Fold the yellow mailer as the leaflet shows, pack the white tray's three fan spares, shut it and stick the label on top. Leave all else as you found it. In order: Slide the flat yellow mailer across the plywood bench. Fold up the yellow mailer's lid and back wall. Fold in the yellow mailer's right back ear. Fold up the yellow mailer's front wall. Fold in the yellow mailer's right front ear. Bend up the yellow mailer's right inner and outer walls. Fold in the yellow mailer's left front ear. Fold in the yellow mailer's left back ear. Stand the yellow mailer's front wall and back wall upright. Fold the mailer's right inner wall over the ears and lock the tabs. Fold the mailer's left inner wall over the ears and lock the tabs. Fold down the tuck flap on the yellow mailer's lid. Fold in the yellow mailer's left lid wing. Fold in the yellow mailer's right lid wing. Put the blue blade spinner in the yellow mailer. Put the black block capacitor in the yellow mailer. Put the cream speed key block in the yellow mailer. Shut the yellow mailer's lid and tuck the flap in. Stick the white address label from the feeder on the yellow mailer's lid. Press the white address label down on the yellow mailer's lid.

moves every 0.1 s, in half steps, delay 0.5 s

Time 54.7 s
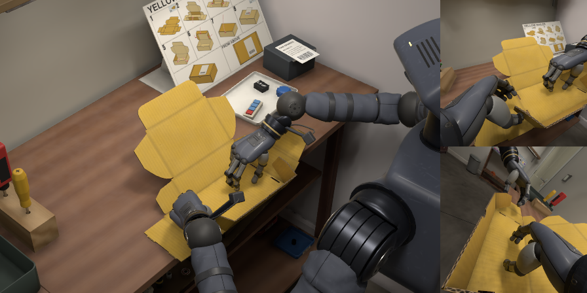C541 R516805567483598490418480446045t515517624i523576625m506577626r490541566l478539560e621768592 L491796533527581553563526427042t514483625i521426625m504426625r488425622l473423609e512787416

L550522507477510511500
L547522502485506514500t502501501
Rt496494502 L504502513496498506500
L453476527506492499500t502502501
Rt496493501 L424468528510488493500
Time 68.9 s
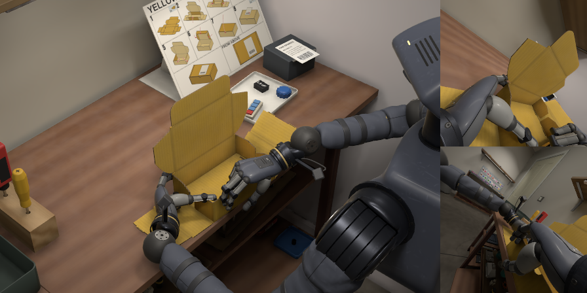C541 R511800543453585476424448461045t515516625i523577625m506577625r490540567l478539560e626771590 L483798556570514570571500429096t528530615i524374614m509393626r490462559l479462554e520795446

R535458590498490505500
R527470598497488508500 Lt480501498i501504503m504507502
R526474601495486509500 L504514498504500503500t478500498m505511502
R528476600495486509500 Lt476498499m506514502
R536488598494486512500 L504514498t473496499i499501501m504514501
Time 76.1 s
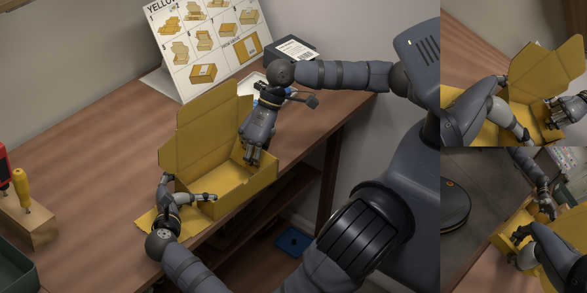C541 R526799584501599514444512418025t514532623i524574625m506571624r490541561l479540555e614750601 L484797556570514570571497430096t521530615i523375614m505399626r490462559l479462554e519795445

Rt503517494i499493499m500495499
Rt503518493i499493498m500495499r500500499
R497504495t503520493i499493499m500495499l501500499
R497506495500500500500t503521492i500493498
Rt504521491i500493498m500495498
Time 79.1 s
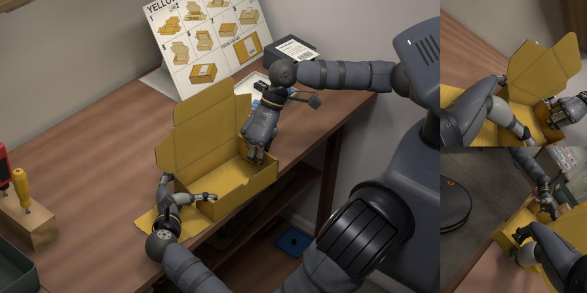C541 R527800585501599514444512418003t516543622i524563624m506560623r490543556l478542551e616751601 L484798556570513570571500429096t529528615i523374614m504394625r490462559l479462554e520795446

R496512495488498508500t503524488i498490497m500493497 L505522496t475502497
R497516499476498514500t503522490i498491497m500494498 L505522493i500498498
R498522501470498517500t503520491i499492497m499495498 Lt476502497
R498526501473500518500t503519492m499496498 L505524496t475503496
R497534499483500511500i499493498m500495498 Lm500502501
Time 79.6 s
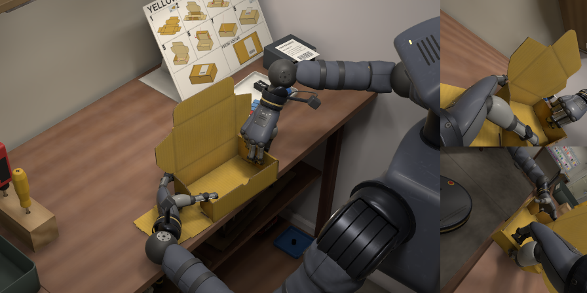C541 R527800585501599514444512418003t516543622i524563624m506559623r490543556l478542551e616751601 L484798556570513570571500429096t529526617i523374614m504394625r490462559l479462554e520795446

R496542495496500500500t502518492i499494498 Lt479505496m500503501
R495548494m500495498 L502524495m500504501
R495554494504500494500t501517492 Lm500505501
R496554495t501517493 Lt479505496m500507500
R496550497499498494500i499495499
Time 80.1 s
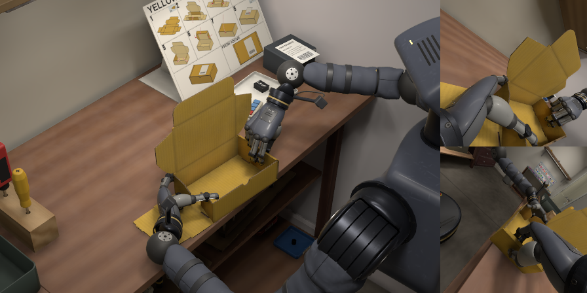C541 R528801585487599494444488418004t516543622i523563624m505560623r490543556l478542551e621755599 L485798556570513570571499429096t527525618i523376615m504392625r490462559l479462554e520795445

R498548496
hold
R499546498 L501522502502502504500t487483507i501513508m503501501r500498507l500499505
R498538496 L495512503493506495500t487475508i501530511
R497528495 L490500507486510485500t487477506i500523509
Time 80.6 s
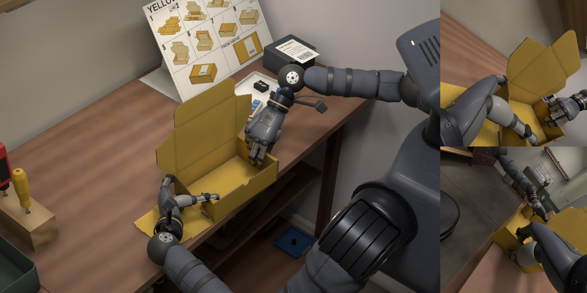C541 R527803585486599497444489418004t518542623i523562623m506559623r490544555l478542551e621757599 L485798555570513570571500429096t528525617i523376615m504394625r490462559l479462554e521795445

R497518493 L486488511482512477500i499508503m500501500
R497510493m500497499 L482484504481512478500t494487500m500499500
R500510491498498496500 L461486474t498488500
R504510489498496496500t500517493m500496498 L445496442499502503500t499487500i500499500
R507510488496496497500t500516493i500494498m500495498 L455504435502498517500t500492500i500509502m500504500
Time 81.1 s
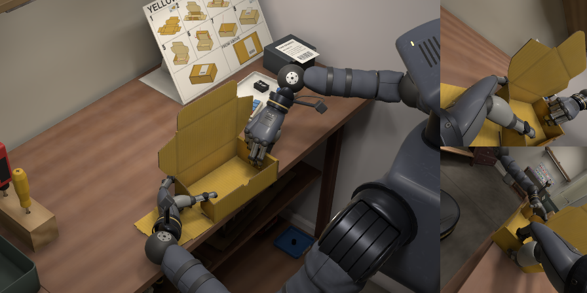C541 R527803585486599497445490417004t518541623i522562624m506559623r490544555l478542551e621757599 L484798555572514568569494428096t524510624i525392623m506395626r490460565l479462559e519795444

R510510489497496499500i500492498 L478506446498494528500t501485499i500516502m500511500r500499498l500499498
R512510492499496498500 L493502459499492534500t500495500i500509501m500506500r500500501l500499500
R513510494498494496500 L497498461499492534500i500509499m500510500r500500501l500500501
R510510493 L495494462499490534500i500509499m500511499
R510510493499496498500 L492488460497490535500i500510500m500511500
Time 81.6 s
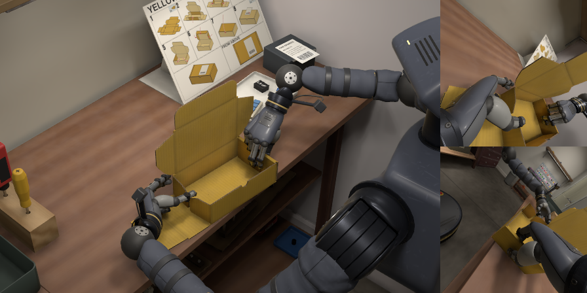C541 R527803584488599496446490416004t518543623i522564624m506560623r490543555l478542551e621757599 L476795548577514562564481425080t515489624i524395624m507394626r490460566l479461559e510789443

R512510492499494498500 L491482458497492535500i500510500m500512500
R512510492 L492478460498492532500i500505500m500511500
L495486476500496518500i500504500m500505500
Lt500498500i500502500
L499502503500500500500t501489498i500507499m500504499r500500498l501500498
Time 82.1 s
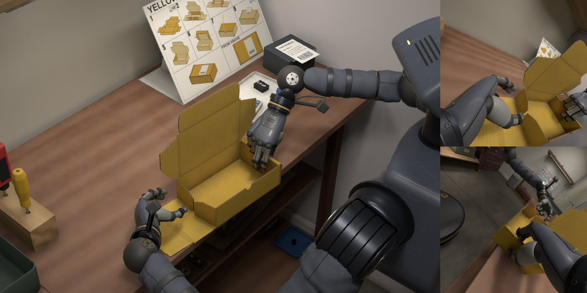C541 R529803582488599495449490415004t518543623i523564625m506560623r490543555l478542551e622757599 L473795537564537568572501431055t515483624i524415625m506411625r490460566l478461560e512790430

Lt500496500i500502500m500503500r500500499l501500500
Lt500504500i500499500m500501500r500500501
Lr500500501l500500501
hold
L500500500
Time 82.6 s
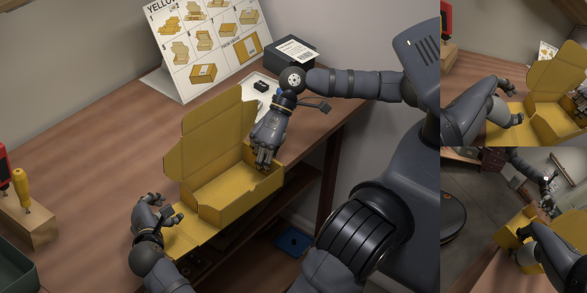C541 R531803581488599495451489414004t518543623i523564625m506560623r490543555l478542551e623757599 L471792530553548569574513434045t515482624i524423625m506421625r490460566l478461560e513789420

L504498498
Rt500514494i499492497
hold
hold
R500500500500500500500
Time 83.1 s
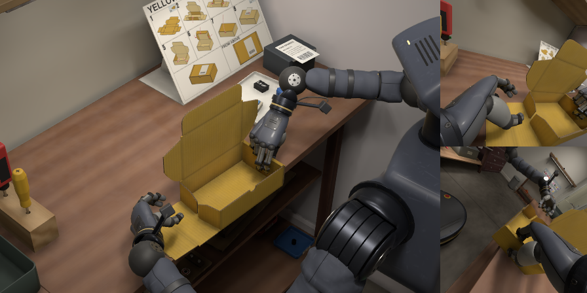C541 R531803581488599495451489413004t518543623i523564625m506560623r490543555l478542551e623757599 L471792530553549570574513434045t515483624i524424625m506423625r490460566l479461560e513789421

hold
hold
Rt500515493i499491497m500494497
Rt500512495i500493498m500495498 L501500497501500502500
Rt500505498i500497499m500498499 L511502486501502515500
Rt500499500i500501500m500501500 L524502471501502530500
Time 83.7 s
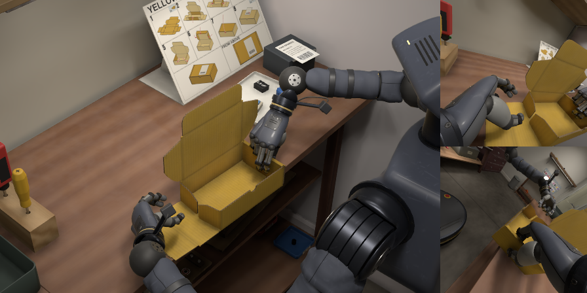C541 R531803581488599495451490413004t518543623i523564624m506560623r490543556l478542551e623757599 L471792530553549569574513434045t515483624i524424625m506423625r490460566l479461560e513789420

Rt500498500i500502500m500502500 L531504463502502537500
Rt500497500i500503500m500503500 L534506464503502539500
Rt500496500i500504500m500504500 L534506464501502539500
R501498502t498482501i500512501m500512501r500498503l500500502 L534506466501504539500
R500468500503498496500t498482502i501510501m500509502r500498507l501498505 L525508474500508531500
R501434497505500496500t498486501i501505500m500507501r500499505l501497505 L518510487495514522500
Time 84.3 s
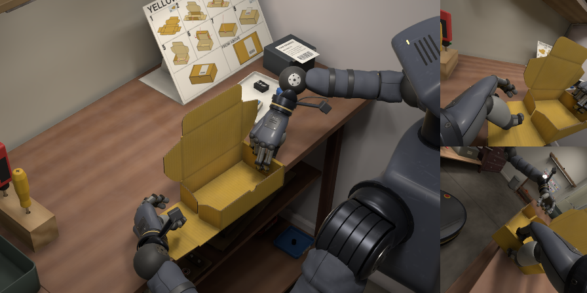C541 R531803581488599495451489413006t518542623i523565624m506561623r490543556l478542551e623757599 L473792527548554569572522434045t515483624i524423625m506423625r490460566l479461560e516789416

R491430491504508503500t498493500i501498500r500500502l501498505 L514510493493518519500
R479450484501518511500t499497500i500497500r500500502l500500503 L514510493493518519500
R472474478499526516500l500500502 L516510492493518519500
R469492477501528520500r500500502l500500502 L516508492493518519500
R466500476499528521500r500500502 L516508492493518519500
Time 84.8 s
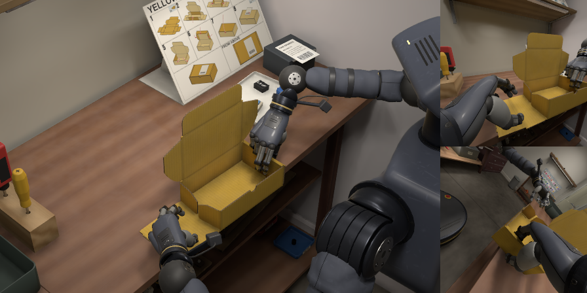C541 R531800581489599495451490413032t517526624i523576625m506572624r490541559l478541553e623756599 L481794518529566569558545432045t515484624i524424625m506423625r490460566l479461560e525789405

R465500474499528521500r500500502l501500501 L516510492493518519500
R467502474499528521500 L516512492493518519500
R467506474499528521500r500499501 L515512490493516519500
R471526476499526521500r500499501e509526487 L513514489496516520500
R475550481500522518500 L513520489498518519500
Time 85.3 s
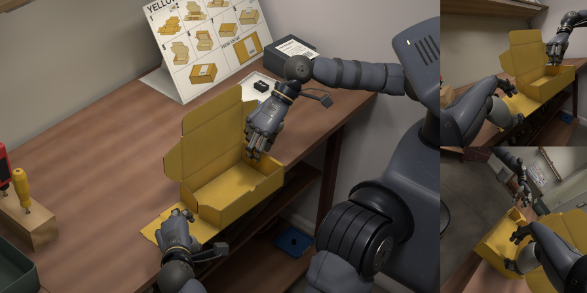C541 R525789576479598500438487422039t515520624i524574625m506574625r490541563l478539559e625754600 L485797515527575560537549421045t515484624i524424625m506423625r490460566l479461560e522786402

R486570489 L508530489502516519500
R496576495499504503500 L500536487509514518500
R500564500 L495542485514512515500
R500546500 L490544485518510514500
R503530501t500499500 L493532490515506508500
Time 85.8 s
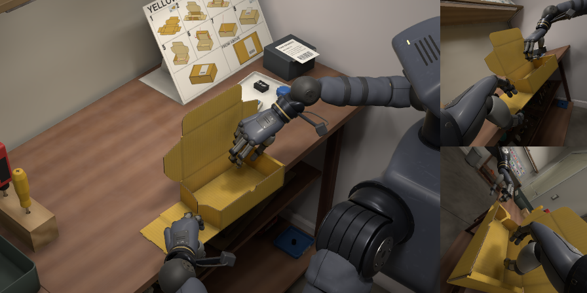C541 R515791570462592506424473440039t515520624i524574625m506574625r490540566l479539560e628760597 L489801513522583552515550415045t515484624i524424625m506423625r490460566l479461560e520784400

Rt503495501
Rt505492502
Rt507490502
Rt508488503
Rt509487503
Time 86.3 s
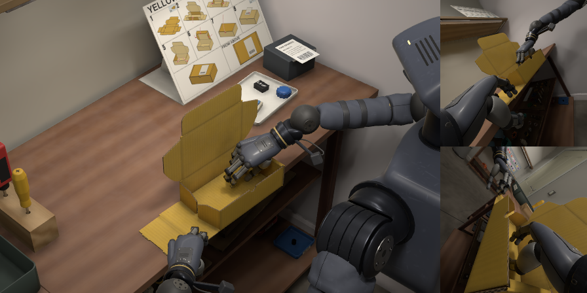C541 R513805569458590508423469445035t512523623i524574625m506574625r490540566l479539560e629767593 L489810509515581557496558419045t515484624i524424625m506423625r490460566l479461560e526787401

Rt509486503 L497500504
Rt510485503 L495502504
Rt511484502
Rt511483502
Rt511482502
Rt512482502
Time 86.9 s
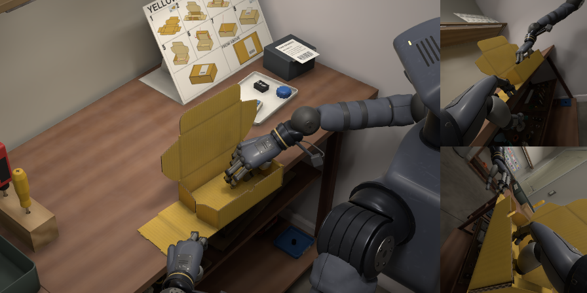C541 R513806569458590509423469445033t511526623i524574625m506574625r490540566l479539560e629767593 L488812509515579560495561421045t515484624i524424625m506423625r490460566l479461560e527788402

Rt512481502 L488500508504504503500
Rt513480501 L468500520512512506500
Rt513480501 L456492528515516508500
Rt514479501 L458474529513514509500
Rt514479501 L470454526509510509500
R507528501 L482438522504506505500
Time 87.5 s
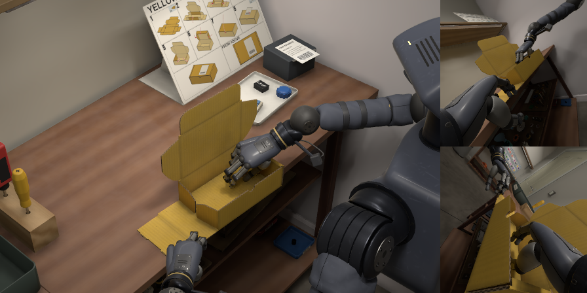C541 R513805569458590509423469444035t513524624i524574625m506574625r490540566l479539560e628767593 L488812509515579559495561421045t515484624i524424625m506423625r490460566l479461560e527788402

Rt514478500 L493432523503506501500
Rt514478500 L504432527503510501500
Rt514477500 L515436531502512499500t498498500
Rt515477500 L525438533502514499500
L533444535502514499500t499496500
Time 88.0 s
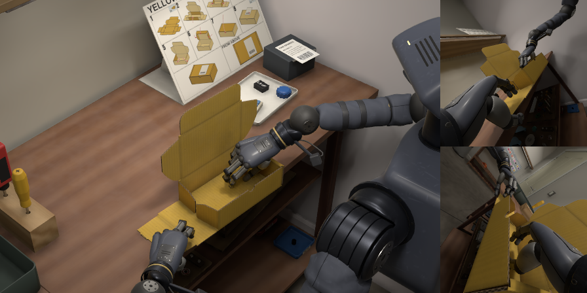C541 R512805569457590509423469444036t514522624i524574625m506574625r490540566l479539560e628767593 L479806515516573566482568429045t515484624i524424625m506423625r490460566l479461560e519790412

Rt515477500 L540452541504516498500
Rt515476500 L544458545505518497500t500496500
L548468548505520497500t500496500
Rt516476500 L550478549505520497500
L552490553506520495500
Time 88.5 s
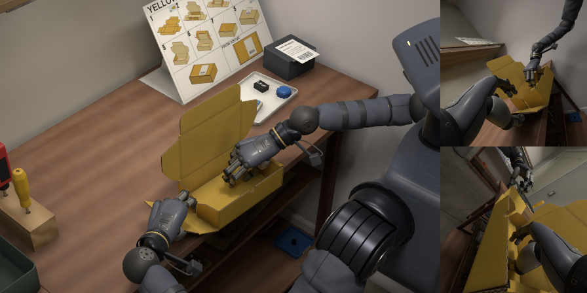C541 R512805569457590509423469444038t514521624i524574625m506574625r490540566l479539560e628767593 L482788521522572566475569433048t515486624i524424625m506423625r490460566l479461560e511786416

L529500533506522495500
L478510486505522496500
L436516451504518498500
L419518439504514498500
Rt512477500 L415516443502510499500t501500500e467470492
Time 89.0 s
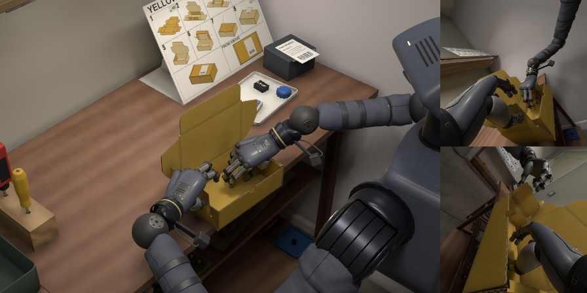C541 R512805569457590509423469444038t515521624i524574625m506574625r490540566l479539560e628767593 L494778532534569564465572441045t514483625i524424625m506423625r490460566l479461560e507787427

Rt511478500 L413514449502502504500t501501500e465468492
Rt511479500 L412516451t500502500e470470492
Rt510480500 L415522452500496504500
L425536459500496504500
Rt509481500 L442560468
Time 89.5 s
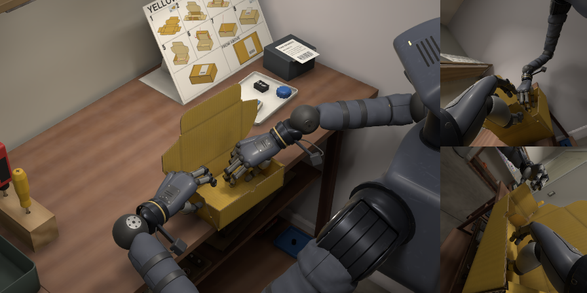C541 R513805569457590509423469444040t517519624i524574625m506574625r490540566l479539560e628767593 L489780527547565560458576451043t515481625i524423625m506423625r490460566l479461560e503784432

Rt509482500 L472578489499500503500
Rt508482500 L509582518495500504500
Rt508483500 L526564530494500505500
L517534521
Rt507483500
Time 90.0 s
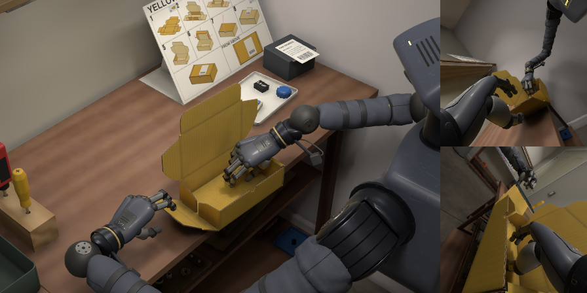C541 R513804568458590509423470444041t516518624i524574625m506574625r490540566l479539560e628766593 L465787513545565561456576452045t515483624i524423625m506423625r490460566l479461560e494776432

Rt507483501
hold
Rt507484501 L505494511498500501500
L521480525496502502500
Rt507485501 L533468535496502502500
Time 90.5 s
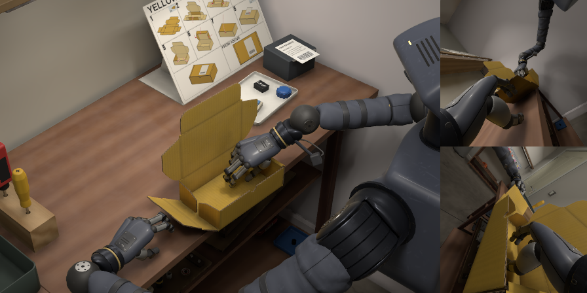C541 R513805569458590509423470444040t516519624i524574625m506574625r490540566l479539560e628766593 L467802515543568560454573450045t515483624i524423625m506423625r490460566l479461560e496779436

L537464540496502502500
Rt506485501 L538466542496502502500e503504496
Rt506486501 L539470543495502504500e501500502
L540476545493504508500e498500510
L544482550489506510500
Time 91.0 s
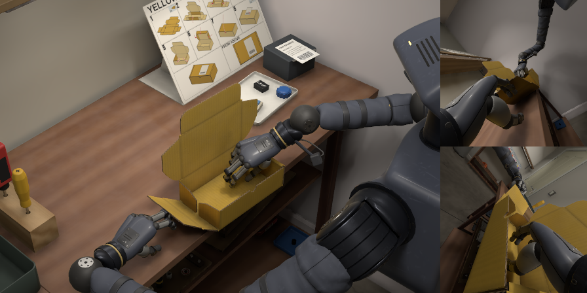C541 R513805568458590509423470444040t515519624i524574625m506574625r490540566l479539560e628767593 L469800517543569559453572450045t515483624i524423625m506423625r490460566l479461560e497779435

L542486551486510511500
L537492549482512518500
Rt506487501 L532498542478514524500
L524500535476514525500
L518504529476512525500i500497501
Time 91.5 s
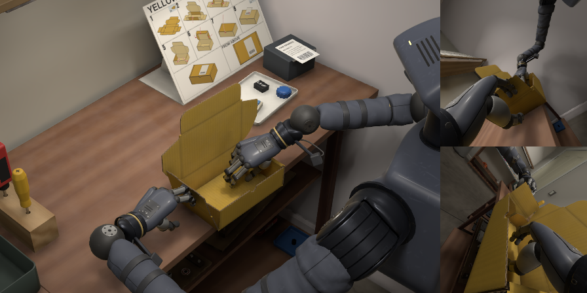C541 R513805568458590509423470444040t515519624i524574625m506574625r490540566l479539560e628766593 L480791527541573555448568448045t515483624i524423625m506423625r490460566l479461560e498780436

Rt506488502 L515508526477512527500i500495501
L514510524476510529500i501494501
L513512523476510529500i501493501
L511516519478508528500
L511522517478508528500i500495500
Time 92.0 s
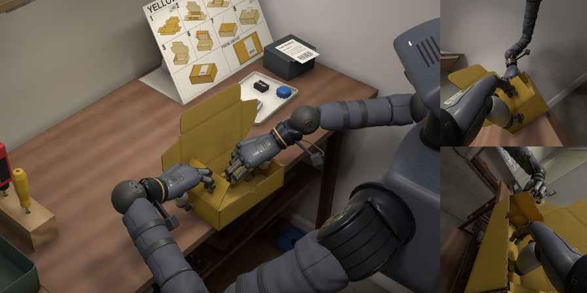C541 R513805568458590509423470444040t514519624i524574625m506574625r490540566l479539560e628767593 L489789537532587537432548444042t515483624i523427625m506424625r490460566l479461560e494776444

L507530514479508530500
L500542509479508530500i500498500
L495540503484506526500
L494526501491504513500i500501500
Rt506486501 Li500502500
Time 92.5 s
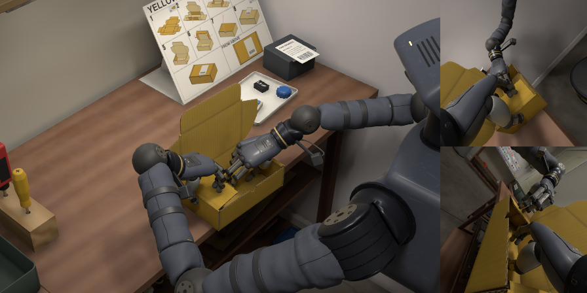C541 R513805568458590509423470444039t514520624i524574625m506574625r490540566l479539560e628767593 L492791542510598515418517445045t515483625i524423626m506423625r490460566l479461560e489769453

Li500503500
Li500503500
Lt500495500i499500500
Li500499500
L495506503t500495500i500500499
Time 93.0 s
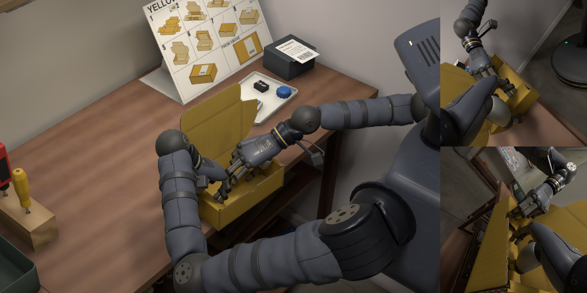C541 R513805568458590509423470444038t514521624i524574625m506574625r490540566l479539560e628767593 L493798542488599501414490449047t515483625i524419626m506423625r490460566l479461560e489767459

Rt505485500 Lt500496500i501500500
L496506500t500496500i500501500
L496506500t500496500i500500501
Lt500496500
L496506502498500501500t500496500
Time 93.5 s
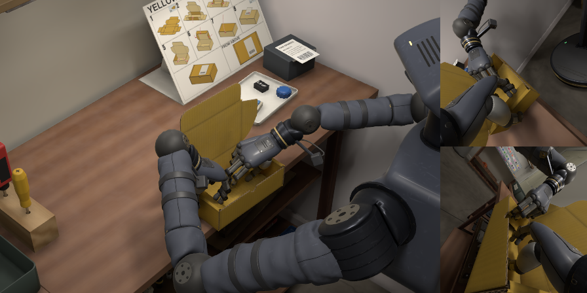C541 R513805568458590509423470444039t514520624i524574625m506574625r490540566l479539560e628767593 L493798542488599501414490449043t515479625i524419625m506422625r490460566l479461560e489767459

L496508502t500496500
Rt506486502 Lt500496500
Rt506487502 L498506501t500496499i500503500m500502500
L498506501t500494498i500504499m500504499r500500499l500500499
L496508502i500505499r500500498l500500498
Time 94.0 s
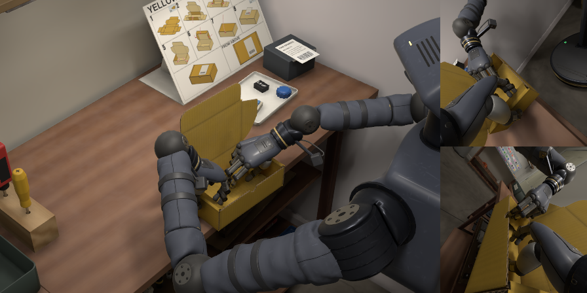C541 R513805568458590509423470444039t514520623i524574625m506574625r490540566l479539560e628767593 L492799542488599501414490449038t515473625i524419626m506422625r490460566l479461560e489767458

Lt501494498m500504499
L498506501t501493499r500499498l500499498
L498506501t501493498i500504500m500504500
Lt501491498i499505500r499499498
L496506502t502490497m500504499l500500499
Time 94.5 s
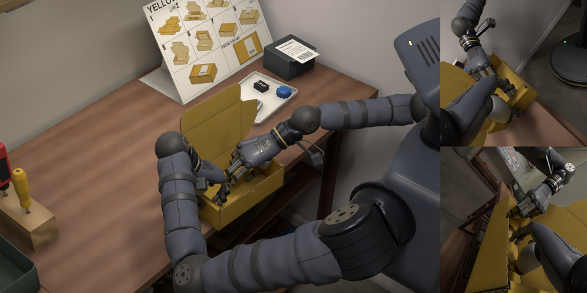C541 R513805568458590509423470444039t514520624i524574625m506574625r490540566l479539560e628767593 L492799541487599500415489449034t515470624i524420625m506424625r490460566l479461559e489767458

Lt502489497i500505499m500505498
L498506501t502488497i500506499m500505499r500500499
L498506501498500501500t502488497i500506499m500505499r500500499l501500499
Lt502487496i500506499
L499506503t502486496i500506500m500505499r500500499
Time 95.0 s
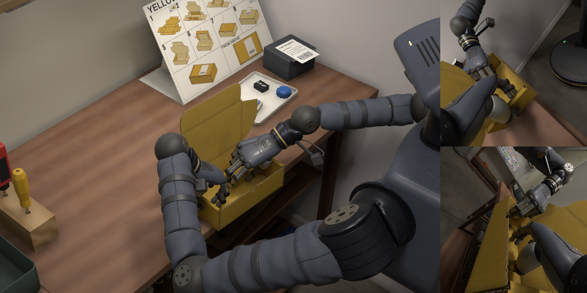C541 R513805568458590509423470444039t514520624i524574625m506574625r490540566l479539560e628767593 L492800541487599500415489449029t515468624i523422625m506426625r490459563l478460557e489767458

Lt502486495i499507499m500505498l500500499
Lt503485495i499507499m500505499r500499499
Rt506488501 L501506502t503483494i499507499m500505499r500499499
Lt503483494i500507499m500505499
L501508502t503481493i500508498m500506498r500500499l500499499
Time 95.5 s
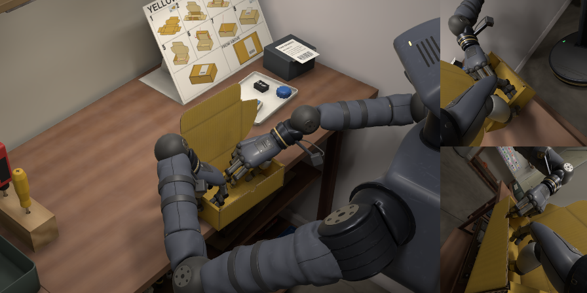C541 R513805568458590509422470444039t514520624i524574625m506574625r490540566l479539560e628767593 L492800540487599500415488449022t515465623i523426625m506430624r490459561l479460555e488767457

Lt504480492i500509498m500507498
Rt506488502 Lt504479492i499509498m500508498r500500499
L500510500t504477491i499509498
Lt504476490i499510498m499509497r500499499l501500499
L500512500t504476490
Rt506487501 Lt504475489i499511498m500510497r500500499
Lt505474488i499512497r500500499
hold
L500512500t505472487i499513497m500511496l500500499
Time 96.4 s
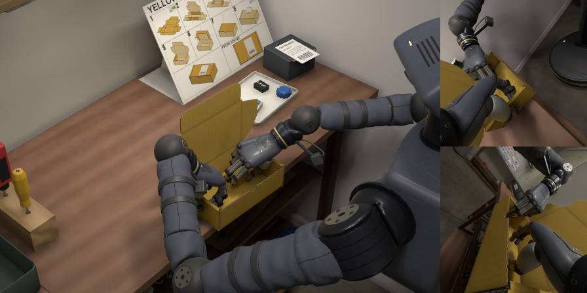C541 R513805568458590509422470444039t514520624i524574625m506574625r490540566l479539560e628767593 L491800540487599500415488449018t515463623i523429625m506432624r490458559l478459554e488767457

hold
Lt505470486m500512496r500499499
Rt506487501 Lt505469485i499514497m500513496l500499499
hold
Rt506486501 Lt506468484i499515496m499514495r500500499
Lt506467483
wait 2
L497512499499502498500
L497512499502502495500
L497512499505500491500
L498512501504500489500
L498512501504502489500
